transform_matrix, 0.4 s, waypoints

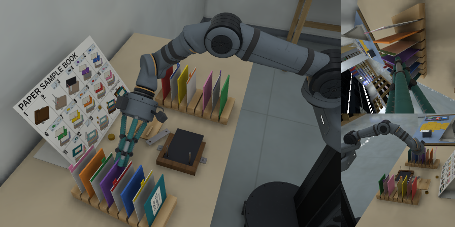R 722 255 143, 21 76 -61, 26 -65 -71, 10. Base. Camera 514 709 832, 9 -69 -72, -99 -13 0
matrix: 0.942 0.258 0.214 0.722 0.005 -0.650 0.760 0.255 0.335 -0.715 -0.614 0.143; gripper: 0.010
base: 0.000 0.000 0.000

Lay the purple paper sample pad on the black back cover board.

matrix: 0.938 0.267 0.222 0.721 -0.019 -0.600 0.800 0.242 0.347 -0.754 -0.558 0.207; gripper: 0.000
